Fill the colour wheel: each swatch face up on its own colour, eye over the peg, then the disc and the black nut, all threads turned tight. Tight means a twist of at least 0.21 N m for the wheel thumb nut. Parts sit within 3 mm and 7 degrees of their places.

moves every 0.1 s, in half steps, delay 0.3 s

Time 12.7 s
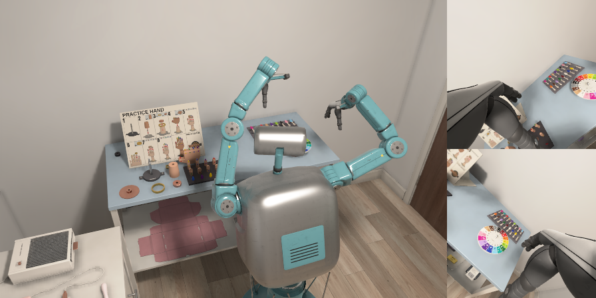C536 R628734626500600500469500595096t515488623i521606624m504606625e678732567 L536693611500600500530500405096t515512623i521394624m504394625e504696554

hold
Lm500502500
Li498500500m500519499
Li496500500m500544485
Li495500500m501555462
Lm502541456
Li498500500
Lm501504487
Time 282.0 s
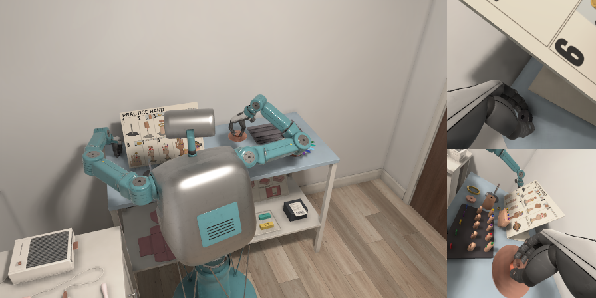C536 R513764650500600500408500540018t515530624i524563625m507564625e586754610 L344802663500600499493499400027t515475625i523435625m506432625e350746569

Li500505500
Lt500497500i500501500m500501500
Lt500493499i500501499m500503499
hold
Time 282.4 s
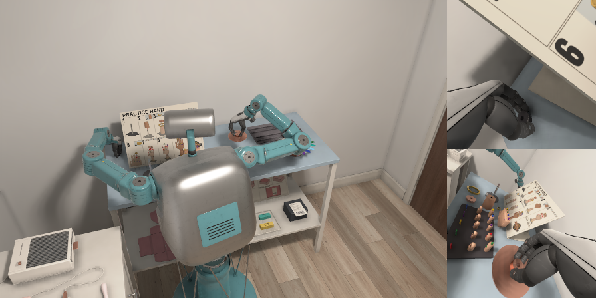C536 R513764650500600500408500540018t515530624i524563625m507564625e586754610 L344802663500600499493499400026t515476625i524440626m506431625e350746569

L500492500t501494499i499503499
L500478500t501494499i499504499m500503500
L500450500500498500500t501493499i499505499
L502420496500492500500t501493498m500503499
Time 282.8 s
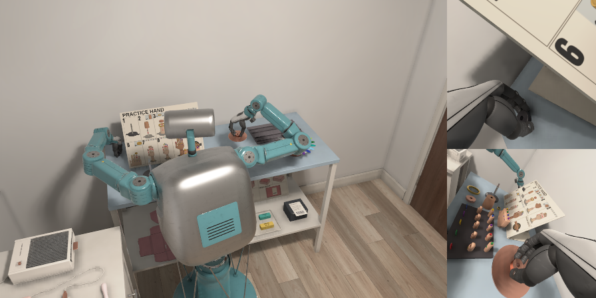C536 R513764650500600500408500540018t515530624i524563625m507564625e586754610 L344802663500600499493499400022t515474624i524440625m506432625e350746569

L506398488500486500500t501492498i499505498m500504498e496436482
L515388476500476500500
L525390459500470500500t501491498i499505498m500504499
L535400444500468500500t501490498i499506499m500504499
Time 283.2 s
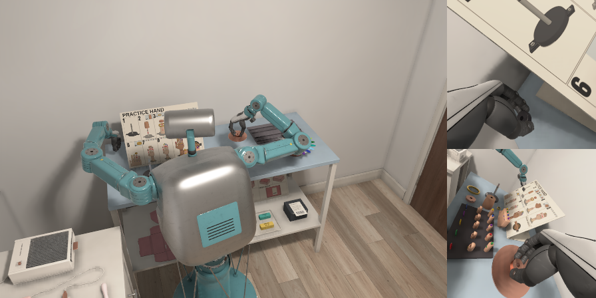C536 R513764650500600500408500540018t515530624i524563625m507564625e586754610 L345789662500600499497499400021t515473624i524441625m506433625e349741568

L543414430500466500500t501489498m500505499
L551428418500468500500e493440436
L555442409498470499500i499506498e495448435
Rm499495498 L559452407498472499500t501489497e498458438
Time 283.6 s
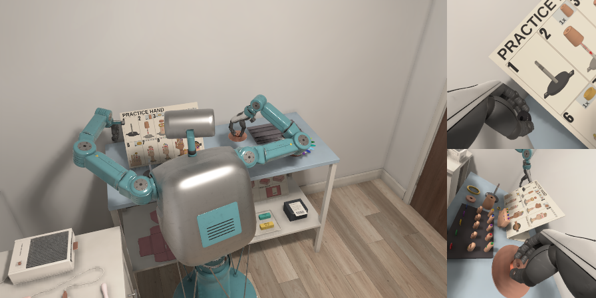C536 R513764650500600500408500540018t515530624i524563625m507564625e586754610 L350767653500600500519500402021t515473624i523441625m506433625e347726558

L552468416498476499500
L539480437498484499500
L524490463498490499500
L510496485
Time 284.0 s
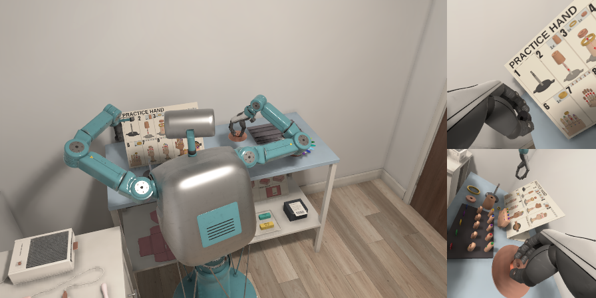C536 R513764650500600500408500540018t515530624i524563625m506564625e586754610 L362755634499600501539501408020t515473625i523441626m506433625e345715544

hold
hold
hold
B499497498
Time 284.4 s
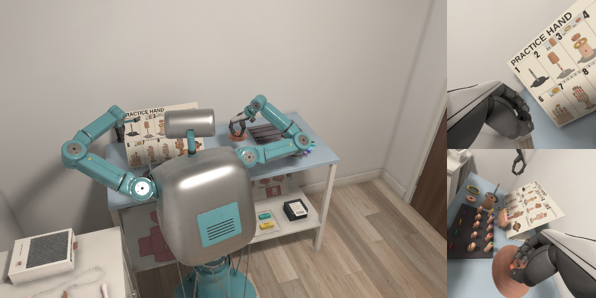C536 R513764650500600500408500540018t515530624i524563625m506564625e586754610 L366753627499600500545500411020t515473624i524441626m506433625e345713539

B497487492
B495472484
B492459476
B489450471
B487444468
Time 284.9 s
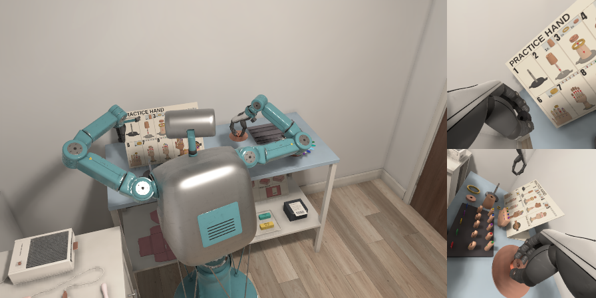C536 R516764650501600500409501541018t515530624i524563625m506564625e589754610 L369753628500600500544500410020t515473624i524441626m506433625e347713541

B487443467
B488446468
B490453472
B492463478
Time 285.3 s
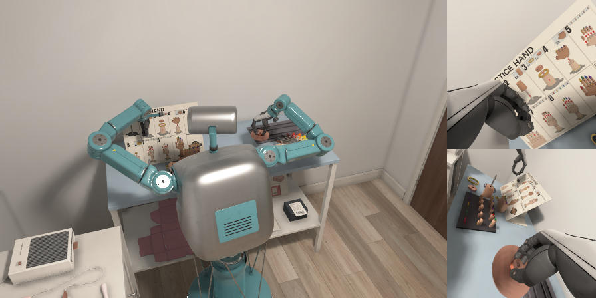C536 R548764651500600500412500548018t515530624i524563625m506564625e617754605 L399753642500600500537500407020t515473624i524441626m506433625e370713557

B495476485
B498490494
hold
hold
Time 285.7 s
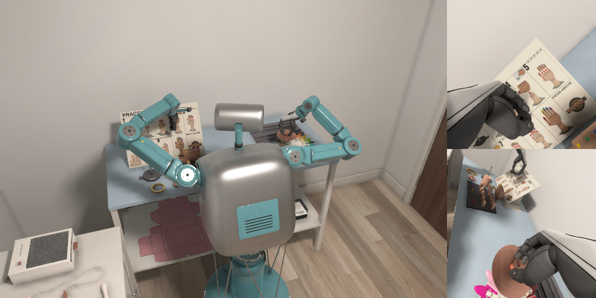C536 R580764650500600500417500556018t515530624i524563625m506564625e645754598 L432753653499600500528500404020t515473624i524441626m506433625e395713571

hold
hold
hold
hold
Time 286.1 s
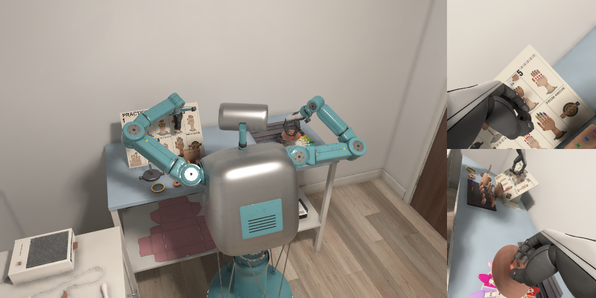C536 R583764650500600500417500556018t515530624i524563625m506564625e648754597 L435753654500600500527500404020t515473624i524441626m506433625e398713572

R510504512500502500500
R520510526500506500500
R535520545500512500500
R546530559500518500500
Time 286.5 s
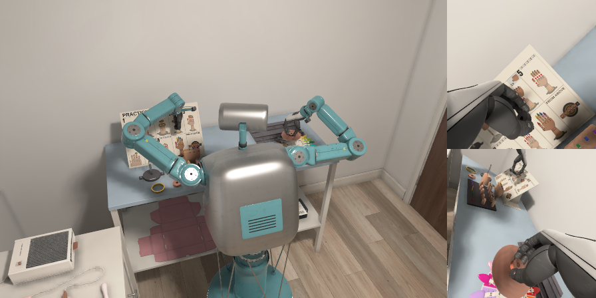C536 R584764650500600500417500556018t515530624i524563625m506564625e648754597 L435753655500600500527500404020t515473624i524441626m506433625e398713572

R540540550500520500500
R527542532501518498500
R512534515t499508498m500496499
R503522504
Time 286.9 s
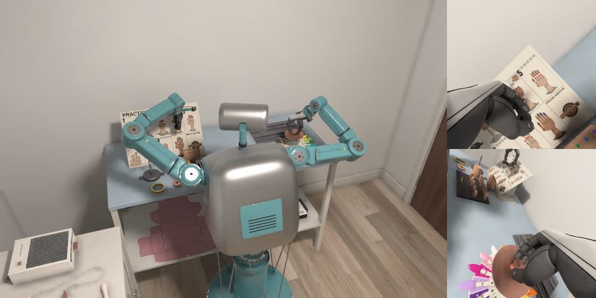C536 R591768658500600499422500563018t515530624i524563625m506564625e648755596 L435753655500600500527500404020t515473624i524441626m506433625e398713573

R500510500
R500502500502500501500
hold
hold
